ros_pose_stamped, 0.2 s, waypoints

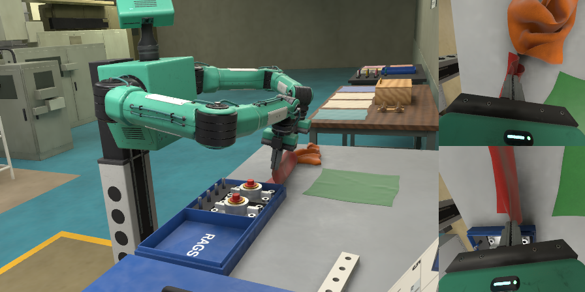R 497 23 87, -20 0 -98, 98 0 -20, 2. L 493 248 86, -20 0 -98, 98 0 -20, 2. Base. Camera 871 -1184 526, -42 87 -27, 91 41 -7
right_pose: {position: {x: 0.4971, y: 0.0229, z: 0.0874}, orientation: {x: -0.703, y: -0.703, z: 0.072, w: 0.073}}
right_gripper: {position: 0.0024}
left_pose: {position: {x: 0.4934, y: 0.2484, z: 0.0859}, orientation: {x: -0.702, y: -0.705, z: 0.071, w: 0.073}}
left_gripper: {position: 0.0023}
base: {forward: 0.0000, left: 0.0000, turn_left: 0.000}

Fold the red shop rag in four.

right_pose: {position: {x: 0.5112, y: 0.0226, z: 0.0753}, orientation: {x: -0.702, y: -0.702, z: 0.085, w: 0.088}}
right_gripper: {position: 0.0002}
left_pose: {position: {x: 0.5075, y: 0.2480, z: 0.0737}, orientation: {x: -0.701, y: -0.703, z: 0.084, w: 0.088}}
left_gripper: {position: 0.0008}
base: {forward: 0.0001, left: 0.0002, turn_left: 0.000}
